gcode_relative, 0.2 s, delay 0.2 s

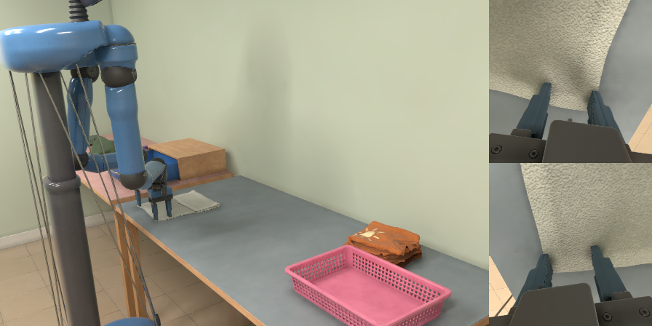R 281 48 17, 0 -1 -100, 100 0 0, 52. L 290 278 18, 0 0 -100, -100 -1 0, 49. Base. Camera -452 -1856 759, 51 82 -25, 84 -54 -6

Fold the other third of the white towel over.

T1 G91 G1 X0.1 Y0.1 Z0.5 A0.0 B0.0 C0.0 S48.7
